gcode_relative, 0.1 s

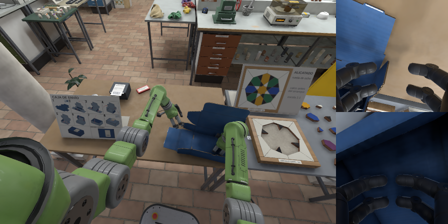R 526 -191 13, 17 1 -99, -91 38 -15, 10, tips 18 -13 131, 18 13 130, -18 13 130, -18 -13 130. L 621 58 52, 1 -52 -85, 95 27 -15, 44, tips 18 30 131, 18 -30 131, -18 -30 130, -18 30 130. Base. Camera 109 17 798, 60 14 -79, 22 -97 0

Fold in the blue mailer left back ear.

T1 G91 G1 X-0.8 Y-5.7 Z-3.0 A-1.9 B-0.5 C5.6 S10.9
T2 G91 G1 X-1.0 Y-10.3 Z-3.5 A0.1 B-0.1 C-0.1 S44.0
